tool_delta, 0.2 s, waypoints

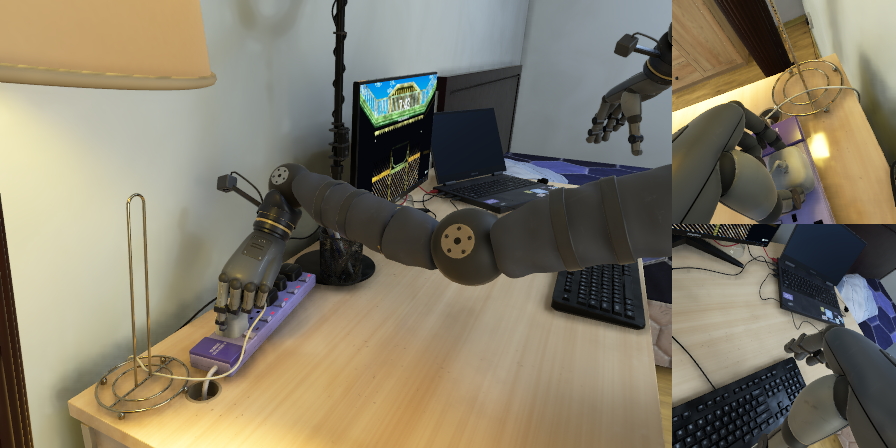R 520 161 912, 0 100 0, -16 0 99, 96, tips 15 -12 123, 21 106 124, 4 106 125, -13 107 122, -28 104 102. L -154 398 672, -23 97 6, 27 0 96, 23, tips 14 -21 124, 14 -73 125, 6 -45 62, -10 -43 56, -21 -42 51. Camera 452, 1 34 94, 100 -2 0

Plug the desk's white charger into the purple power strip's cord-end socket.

R500500500 L500499498500499499485t504469490i505531490m500500500r500500500l500500500
